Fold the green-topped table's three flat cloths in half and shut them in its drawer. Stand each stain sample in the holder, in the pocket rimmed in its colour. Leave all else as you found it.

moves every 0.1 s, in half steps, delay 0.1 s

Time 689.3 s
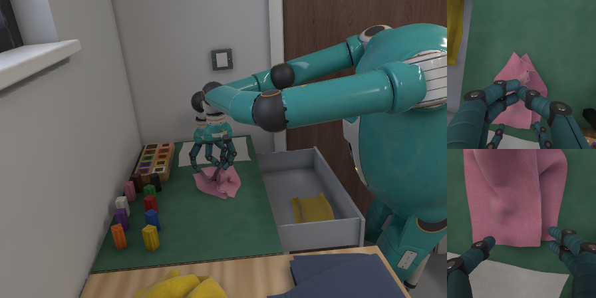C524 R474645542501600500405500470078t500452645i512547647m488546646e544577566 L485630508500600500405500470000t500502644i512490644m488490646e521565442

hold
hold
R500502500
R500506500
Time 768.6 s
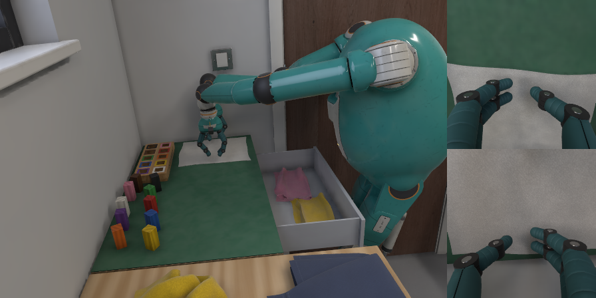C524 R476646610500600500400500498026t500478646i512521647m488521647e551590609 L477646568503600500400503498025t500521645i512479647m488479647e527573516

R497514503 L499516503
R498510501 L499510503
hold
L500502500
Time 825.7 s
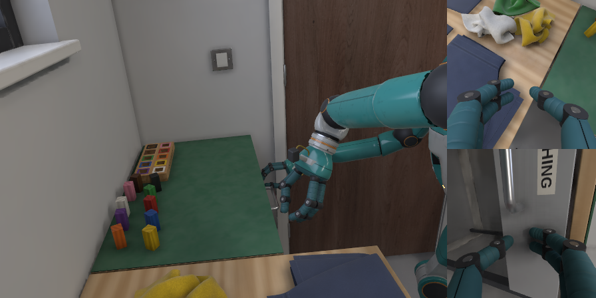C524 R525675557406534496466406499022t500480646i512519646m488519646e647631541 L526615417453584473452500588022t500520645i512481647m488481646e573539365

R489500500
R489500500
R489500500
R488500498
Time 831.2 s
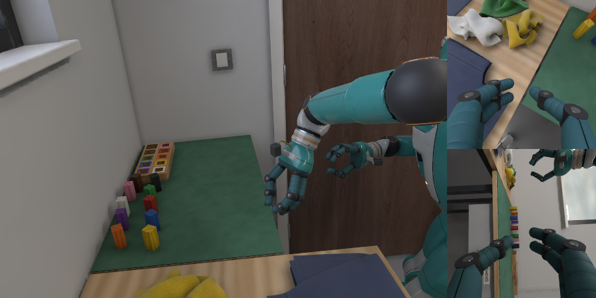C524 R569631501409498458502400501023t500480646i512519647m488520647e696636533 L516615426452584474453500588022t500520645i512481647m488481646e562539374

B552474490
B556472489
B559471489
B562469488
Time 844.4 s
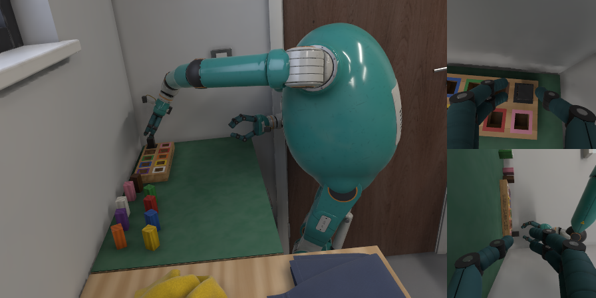C524 R498631590405498470502400501023t500480646i512519647m488520647e628636606 L412627594446584496492499600040t500529645i512472647m488472647e476560532

L500500433500468500500
L499500431499466498500
L499500431499466498500
L500500433500466500500
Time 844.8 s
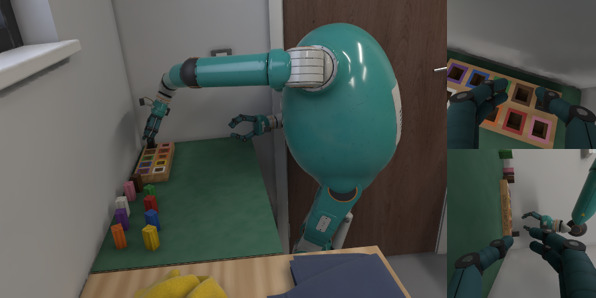C524 R498632590405498470502400501023t500480646i512519647m488520647e628636606 L412627582448584485471499596040t500529645i512472647m488472647e473558525

L500502433500466500500
L500502433499466498500
L499500431499466498500
L499500431500466500500
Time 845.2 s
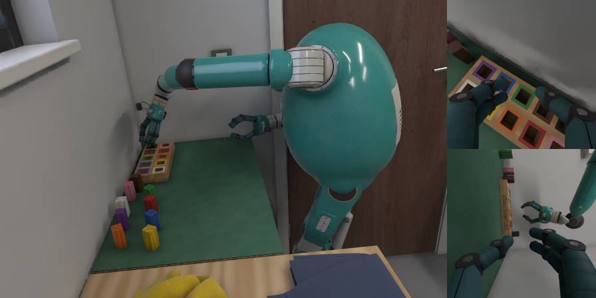C524 R498631590405498470502400501023t500480646i512519647m488520647e628636606 L412627565455584471446500584040t500529645i512472647m488472647e470557518

L499500431500466500500
L499502431500466500500
L499500431500466500500
L500500433499468498500
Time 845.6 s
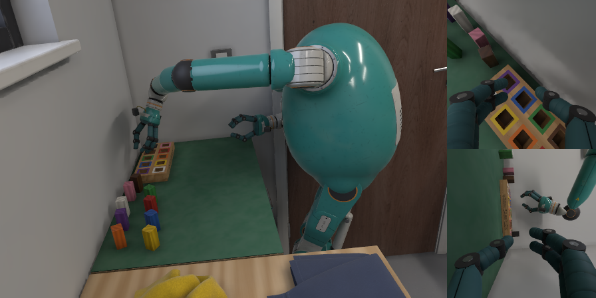C524 R498631590405498470502400501023t500480646i512519647m488520647e628636606 L412627550463584461427499568040t500529645i512472647m488472647e468556511

L500500433499468498500
L497500432500466500500
L497500432498466501500
L499502431497466499500
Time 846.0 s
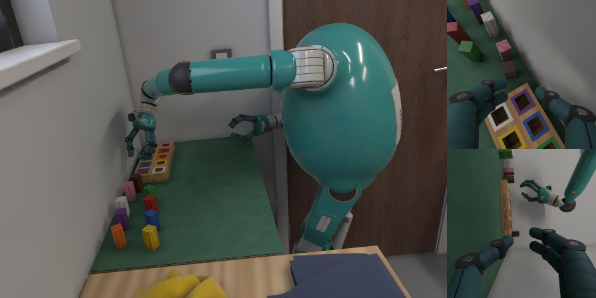C524 R498631590405498470502400501023t500480646i512519647m488520647e628636606 L412627537472584454414499551040t500529645i512472647m488472647e467556504

L499508437500470500500
L498518449500476500500
L499536468500484500500
L499548487
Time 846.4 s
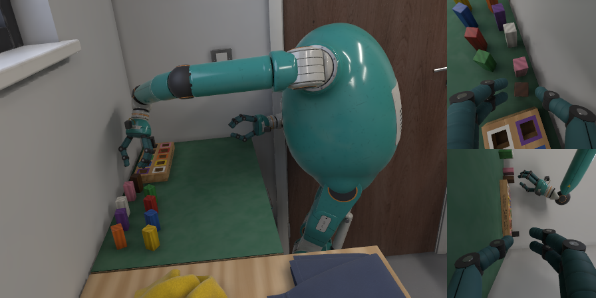C524 R498631590405498470502400501023t500480646i512519647m488520647e628636606 L412630522484584448404500529040t500529645i512472647m488472647e467558498

L499548498
L500540500
L500528500
L501518502
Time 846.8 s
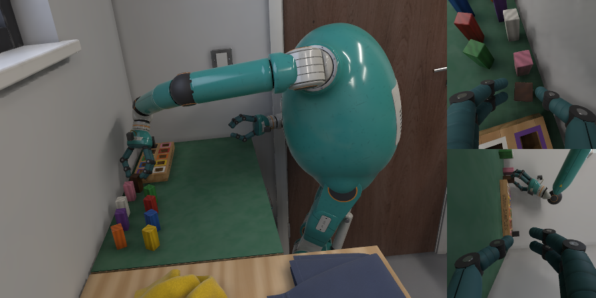C524 R498632590405498470502400501023t500480646i512519647m488520647e628636606 L413639522485584448404500528040t500529645i512472647m488472647e467563499

L498508501
hold
L500500500
hold
Lt500496500i500504500m500505500
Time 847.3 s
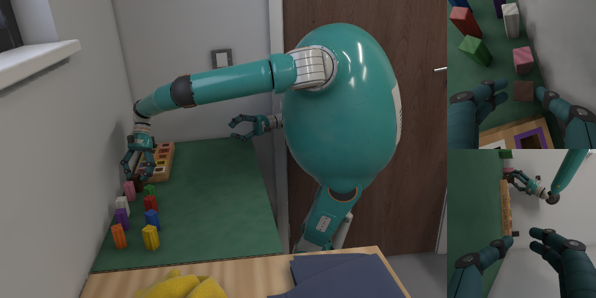C524 R498631590405498470502400501023t500480646i512519647m488520647e628636606 L412641522485584448404500528040t500529645i512472647m488472647e468565500

L498500501t500495500i500505500
L496500502i500505500m500505500
Lt500495500i500505500m500505500
Lt500495500i500505500m500505500
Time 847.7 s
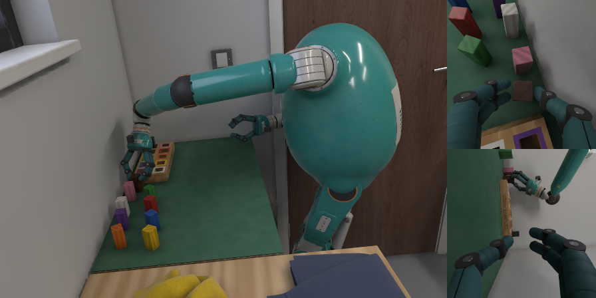C524 R498632590405498470502400501023t500480646i512519647m488520647e628636606 L412641522485584448404500528030t500524645i512477647m488477647e468565500

Lt500495500i500505500m500505500
Lt500499500i500501500m500501500
Lt500495498i500503498m500504498
Lt500490496i500507497m500508497
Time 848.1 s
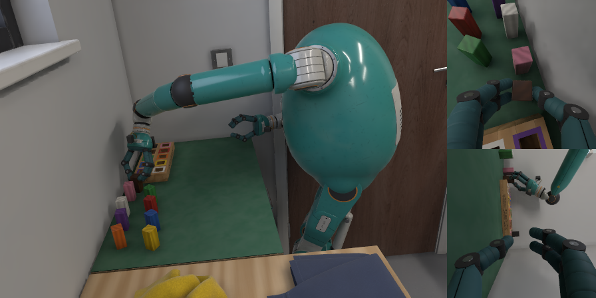C524 R498631590405498470502400501023t500480646i512519647m488520647e628636606 L412641522485584448404500528025t500522646i512480647m488480647e468565501

Lt500486495i500510497m500510497
Lm500510497
Lt500488496
hold
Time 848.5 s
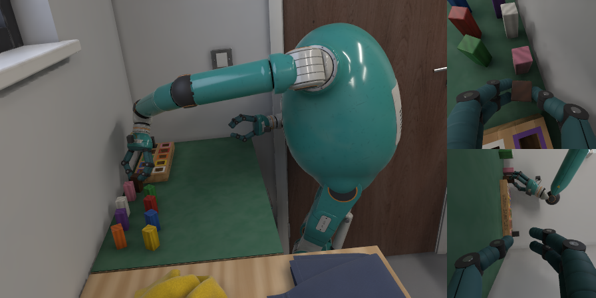C524 R498632590405498470502400501023t500480646i512519647m488520647e628636606 L412641522485584448404500528023t500520645i512480646m488480647e468565501

L500498500
L500492500
L500482500
L500468500
L501458502
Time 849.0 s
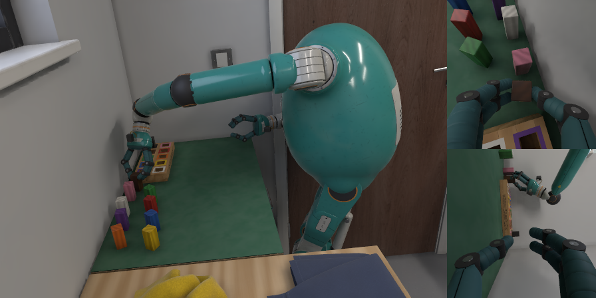C524 R498632590405498470502400501023t500480646i512519647m488520647e628636606 L412639522485584448404500528023t500521645i512480646m488480646e468564500

L500450504499500498500
L499450509499504498500
L499460524500514500500
L502478540500526500500
